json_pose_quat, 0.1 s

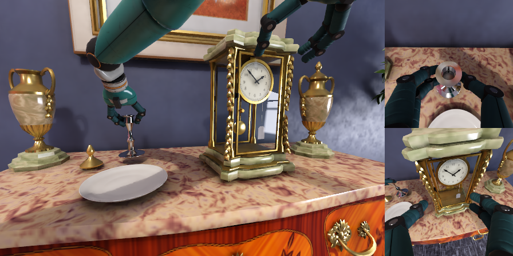R 551 82 1219, 65 55 -53, 64 -77 0, 80, tips 0 -49 145, 12 48 146, -12 48 146. L 508 534 1064, 54 47 -70, 66 -75 0, 29, tips 0 25 145, 12 -23 146, -12 -18 146. Camera 185 52 1105, 82 55 -12, 56 -83 0
{"right": {"position": [0.551, 0.082, 1.219], "rotation": [0.166, -0.823, -0.299, -0.453], "gripper": 0.080, "thumb": [0.000, -0.049, 0.145], "index": [0.012, 0.048, 0.146], "middle": [-0.012, 0.048, 0.146]}, "left": {"position": [0.508, 0.534, 1.064], "rotation": [0.136, -0.862, -0.327, -0.363], "gripper": 0.029, "thumb": [0.000, 0.025, 0.145], "index": [0.012, -0.023, 0.146], "middle": [-0.012, -0.018, 0.146]}}

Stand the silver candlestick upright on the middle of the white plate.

{"right": {"position": [0.551, 0.081, 1.219], "gripper": 0.081, "thumb": [0.000, -0.050, 0.145]}, "left": {"position": [0.481, 0.497, 1.073], "rotation": [0.130, -0.868, -0.311, -0.365], "gripper": 0.014, "thumb": [0.000, 0.004, 0.138], "index": [0.012, -0.006, 0.141], "middle": [-0.012, -0.001, 0.140]}}
